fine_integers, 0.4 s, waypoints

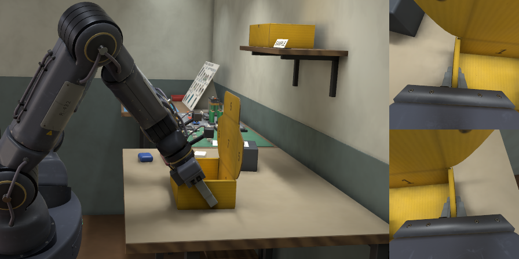R 493 -82 24, 58 -1 -82, -2 -100 0, 9. L 496 133 22, 56 -1 -83, -1 -100 0, 9. Base. Camera 287 -1143 404, 15 97 -19, 99 -14 3
49339,-8239,2442,29937,-288,9483,942,49605,13290,2244,29994,-116,9160,902,0,0,0

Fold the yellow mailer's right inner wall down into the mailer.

49451,-8861,1042,28837,112,9293,1933,49827,13463,1466,29918,67,9515,441,19,25,-5
